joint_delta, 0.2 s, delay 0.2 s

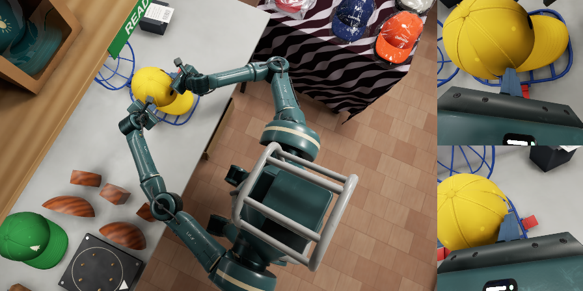R joints 43 62 -44 113 -152 74 55, 557 -369 77, 73 -25 -64, -25 -96 9, 0. L joints 83 -18 -84 27 -74 57 -81, 581 -216 65, 9 -63 -77, -87 33 -37, 0. Torso joints 338. Base. Camera 188 68 1108, 8 -22 -97, -93 -37 1

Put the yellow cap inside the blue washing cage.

R480500494487483473509500 L480500497493498489484501
